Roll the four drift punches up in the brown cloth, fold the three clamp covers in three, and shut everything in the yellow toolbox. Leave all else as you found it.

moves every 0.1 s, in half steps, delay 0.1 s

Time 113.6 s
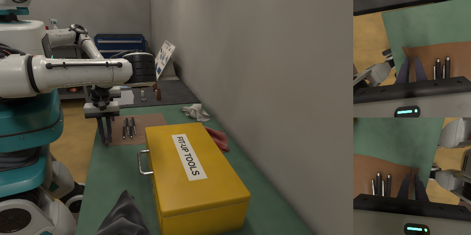C528 R429630432500600500403500475012e478537381 L418630479500600500597500525012e372533531

R506504501500500500494 L506504503500500500494e504498499
R506504501500500500494 L506504503500500500494
R508504501 L506504503500500500495
R510504502 L508504503
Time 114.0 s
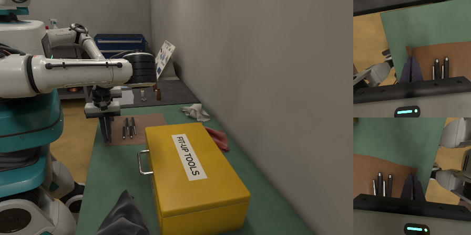C528 R430630432499600500403500474005e478537380 L419630480500600500597500525002e373532531

R508504501 L508504503
R506504499500502498490
hold
R502506498498500500500 L500504500
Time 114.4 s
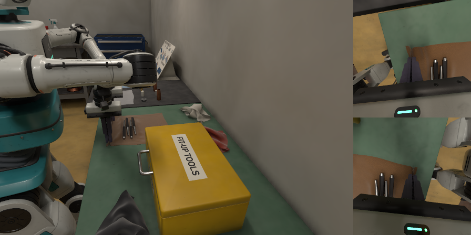C528 R431629432500600501403500475002e478537379 L420630480500600500597500525002e373532530

hold
hold
R502502498 L500500500
R502500498 L502496500
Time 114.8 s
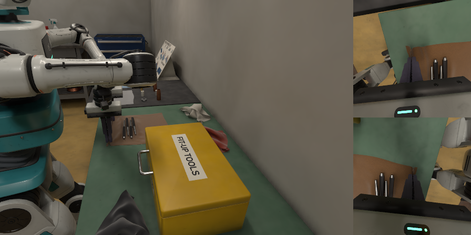C528 R431629432500600500403500475002e478537379 L420630480500600500597500525002e373532530

R504494499 L502490500
R504486499 L504484503
R506476499500500502500 L506476503500500502500
R510470502499500506500e506480489 L510472504499500506500
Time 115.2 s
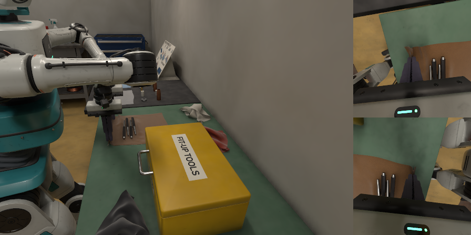C528 R431627432500600500403500475002e479536379 L421627480500600500597500525002e373531531

R514468504496500510500 L514472504498500510500
R519468505496500512500 L517472505498500512500
R523472506496500514500 L519476505496500514500
R525478506496500512500 L523480506496500512500
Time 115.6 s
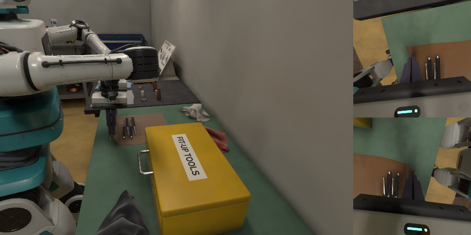C528 R435620433492600498404492475002e480532375 L424621481492600498597508525002e376528530

R529482507496500512500 L527484506498500510500
R531486507496500512500 L527486508498500512500
R533490509498500512500 L529490509498500512500
R533494509498500512500 L529496507498500512500
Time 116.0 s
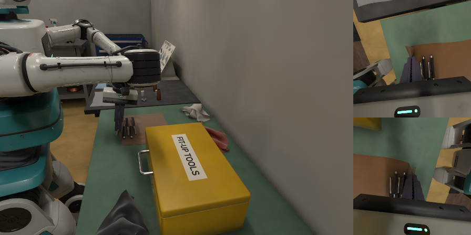C528 R442616435483598495405482475002e482533371 L430617482483598495595518525002e382527527

R533500507496500512500 L529502507496500512500
R533506507496500514500 L529506509496500514500
R533512509496500514500 L531508509498500514500
R533514509496500512500 L531510509498500514500
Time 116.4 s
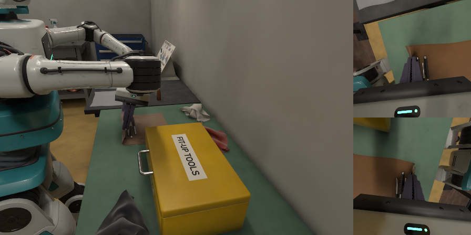C528 R449616437473596493407472476002e482536369 L437617484473596493593528524002e391528523

R529512509496500510500 L525512508498500512500
R525512506498500510500 L523512508498500510500
R523516506498500510500 L523512506499500508500
R523518506497500508500 L521514505499500508500
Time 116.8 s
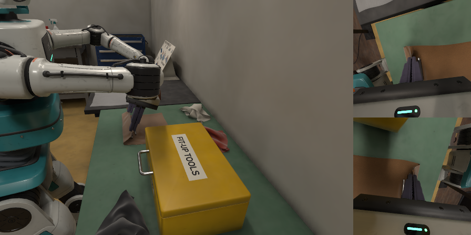C528 R455619439464593491410463476002e481541371 L442620486464593491590537523002e400532518

R519516505497500506500 L517516507499500506500
R516514502499500504500 L516514504499500504500
R512514502500500502500 L512510504499500504500
R508510501500500502500 L508508503
